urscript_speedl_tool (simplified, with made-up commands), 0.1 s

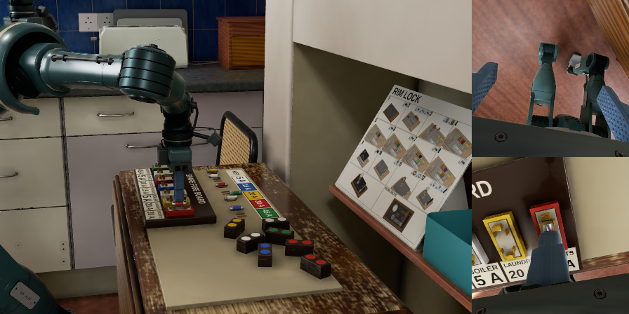R -126 471 1334, 0 100 0, 21 0 -98, 0. L -564 218 1680, 0 100 0, 80 0 -60, 110. Base. Camera 1294, 0 27 96, 100 -1 0

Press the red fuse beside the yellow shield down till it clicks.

right: speedl(in_tool([-0.002, 0.001, 0.008, 0.00, 0.00, 0.00]), a=5)
right: rq_move(255)
left: speedl(in_tool([0.000, 0.000, 0.000, 0.00, 0.00, 0.00]), a=5)
left: rq_move(0)
set_base([0.000, 0.000, 0.00])
